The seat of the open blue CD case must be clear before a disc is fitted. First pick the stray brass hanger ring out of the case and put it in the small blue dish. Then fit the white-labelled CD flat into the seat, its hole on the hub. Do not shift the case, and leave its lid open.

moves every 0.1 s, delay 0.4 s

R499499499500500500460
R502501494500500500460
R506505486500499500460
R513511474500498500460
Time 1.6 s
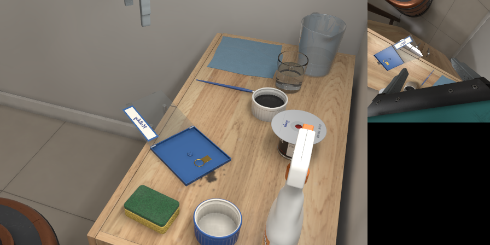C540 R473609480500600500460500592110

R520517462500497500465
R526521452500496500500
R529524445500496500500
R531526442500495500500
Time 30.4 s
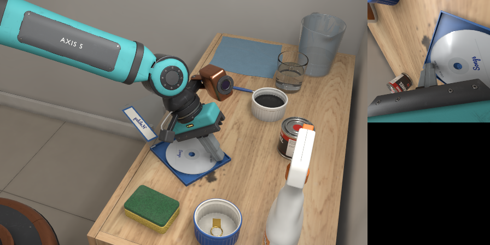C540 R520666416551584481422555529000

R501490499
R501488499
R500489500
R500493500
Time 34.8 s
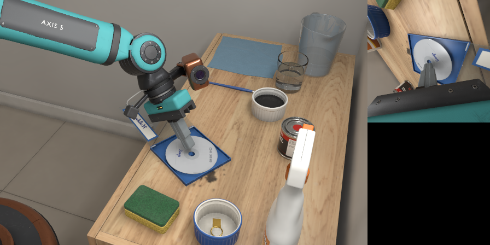C540 R504663422544584467433555550000

R519508491
R509508496
R503507498
R500505499
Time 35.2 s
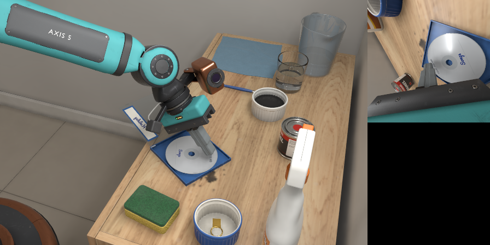C540 R517663415552583479423556530000

R499503500
hold
hold
R499500500
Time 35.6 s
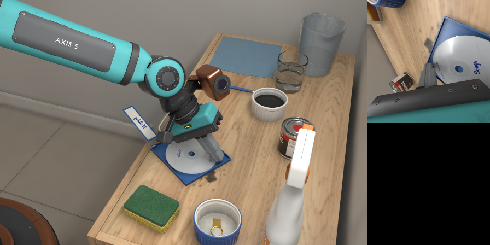C540 R520665414554582481423557527000

hold
hold
hold
hold
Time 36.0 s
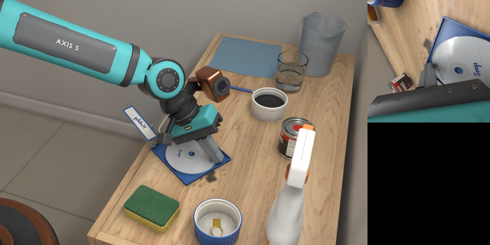C540 R520666414554582481423557527000

hold
hold
hold
hold
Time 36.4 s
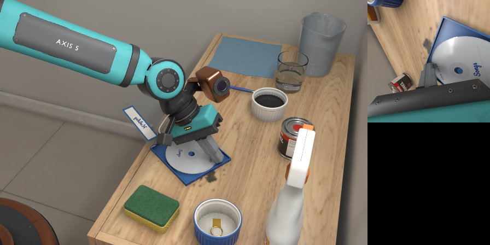C540 R520666414554582481423557527000

hold
hold
hold
R499498499
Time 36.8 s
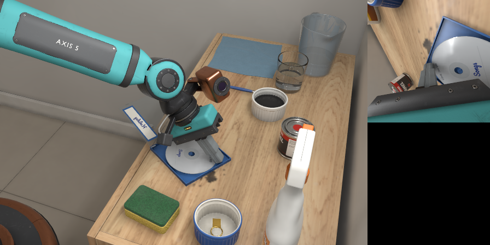C540 R520666414554582481423557527000

R499497499500501499500
R500495498499505496500
R500495498497510493500
R500495498496515490500
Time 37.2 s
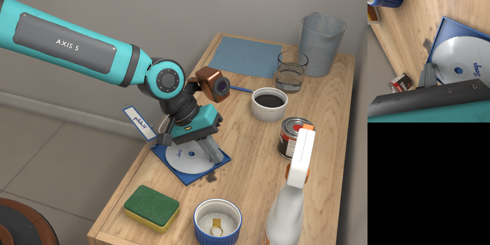C540 R520666414554582481423557527000

R499497498495516489500
R499499499496513491500
R499501499
R500501499
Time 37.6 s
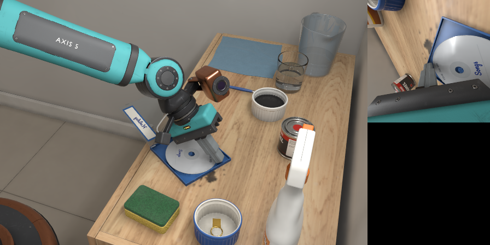C540 R520665414556580477426560531000

R499502500
R499501500
hold
hold
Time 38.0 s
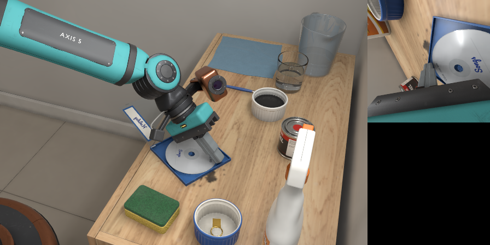C540 R520665413559574466436568537000

hold
hold
hold
R498498501
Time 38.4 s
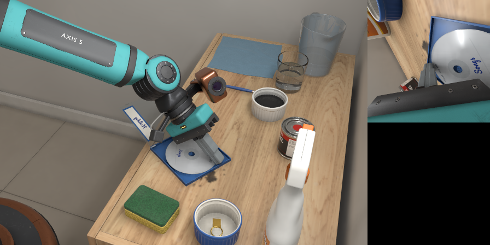C540 R520666413559573466437568537000

hold
R497498502
R497499501
hold
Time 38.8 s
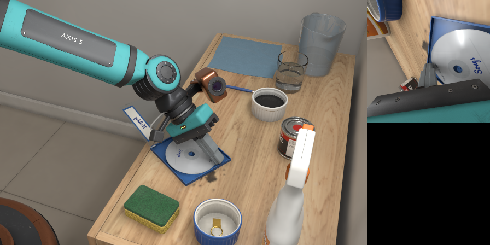C540 R520666413559573466437568537000

hold
hold
hold
R499499501
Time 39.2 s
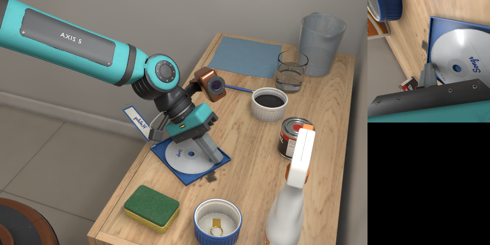C540 R519666414559573466437568537000

R498499501
R498499502
R497499502
hold
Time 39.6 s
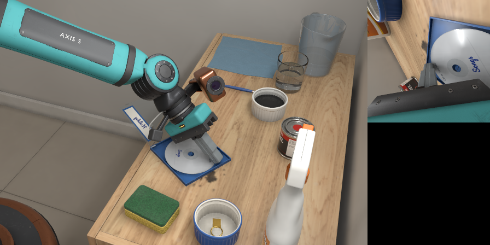C540 R519666414559573466437568537000

hold
R498500501
hold
hold
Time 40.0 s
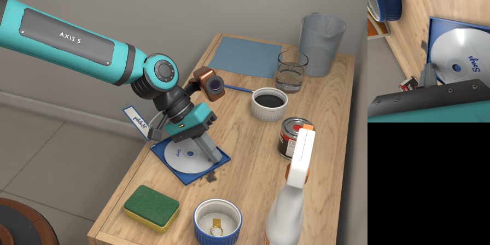C540 R519666414559573466437568537000

hold
hold
R499493500501501501500
R498487500502502503500
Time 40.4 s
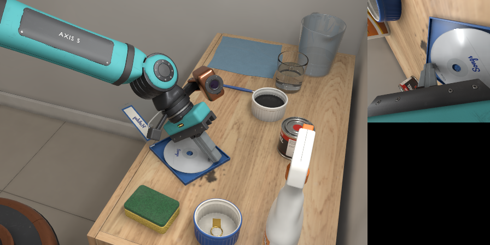C540 R518666414559573466437568537000

R497484499505506508500
R495485499508510512525
R493489498510513515500
R491492498512514517500
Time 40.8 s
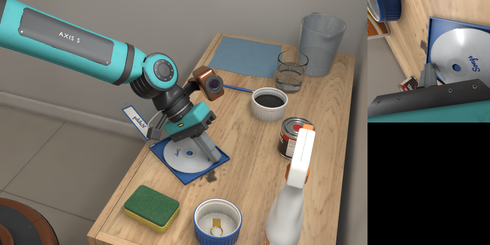C540 R518666415558574466437568537000

R489495498513514517500
R488496498514514516500
R488498497514514516500
R488499497515514515500
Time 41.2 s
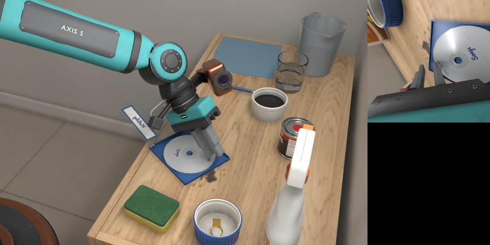C540 R517661414544584467433555551025

R488500498515514515500
R488500498516514514500
R487501498516514514500
R488502498517513513500
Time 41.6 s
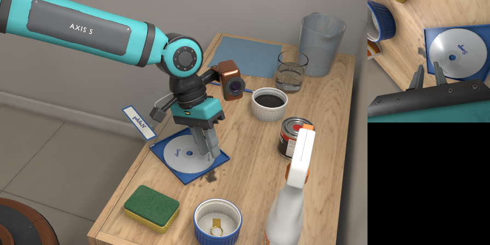C540 R514661413527593474434538565025

R489507498515512511500
R491510498512510508500
R493512499508507505500
R496511499
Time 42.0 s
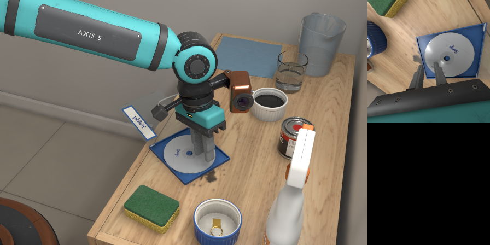C540 R510661413510599487441516579025

R498508500
R499505500
R500503499
R500501498
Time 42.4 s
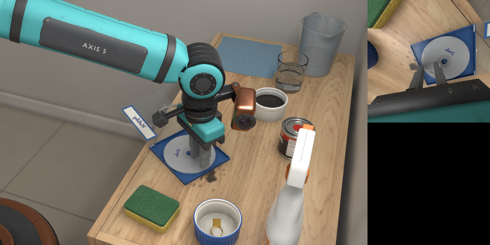C540 R508665412501600499449501586025

R500500497
R501499497
R500499498
R500500499
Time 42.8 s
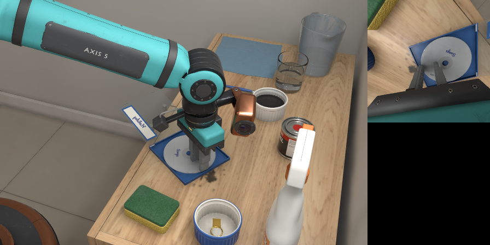C540 R508667412500600500449500586025

hold
R499501500
hold
hold
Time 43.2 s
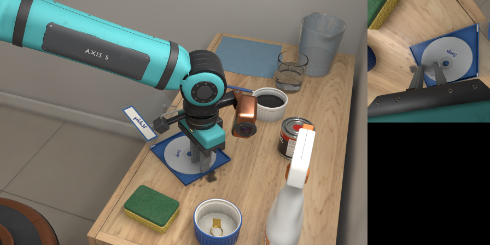C540 R508667411500600500449500586025

hold
R499499500
hold
hold
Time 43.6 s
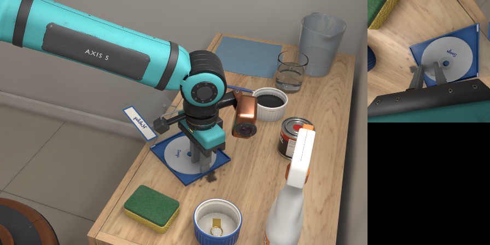C540 R508667411500600500449500586025

hold
hold
hold
hold
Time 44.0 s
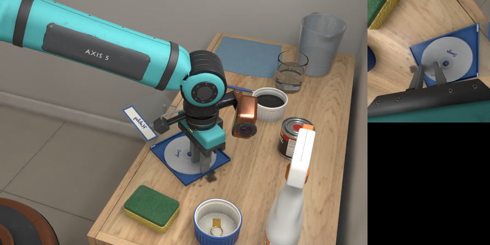C540 R508667411500600500449500586025

hold
R499499500500500500504
hold
hold
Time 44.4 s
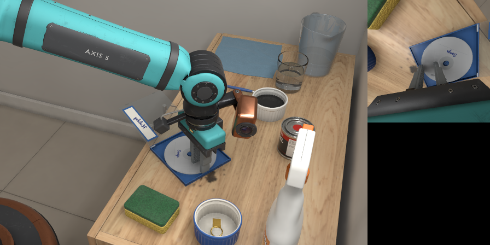C540 R508667411500600500449500586025

hold
hold
hold
hold
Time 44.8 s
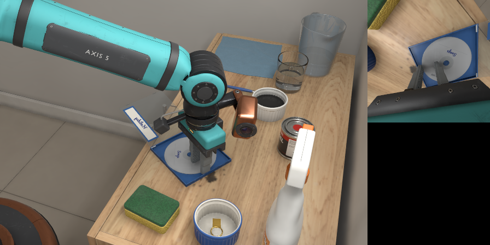C540 R508667411500600500449500586029

hold
R499498501
hold
hold
